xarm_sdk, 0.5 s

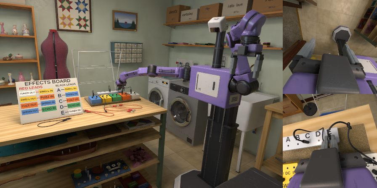R 402 -879 954, -2 -67 -74, -100 3 0, 11. L 383 394 1303, 0 0 -100, 0 -100 0, 94. Base. Camera 1180 858 1413, -50 -82 -26, -86 51 3
right.set_servo_cartesian([401.5, -878.6, 954.0, -179.9, -42.1, -92.0])
right.set_gripper_position(97)
left.set_servo_cartesian([382.8, 393.8, 1303.5, -180.0, 0.0, 0.0])
left.set_gripper_position(850)
base.move(0.0, 0.0, 0.0)

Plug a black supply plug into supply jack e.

right.set_servo_cartesian([402.0, -876.2, 950.2, -179.7, -42.0, -92.1])
right.set_gripper_position(50)
left.set_servo_cartesian([383.3, 393.7, 1303.6, -180.0, 0.0, 0.0])
base.move(0.2, 0.0, 0.0)
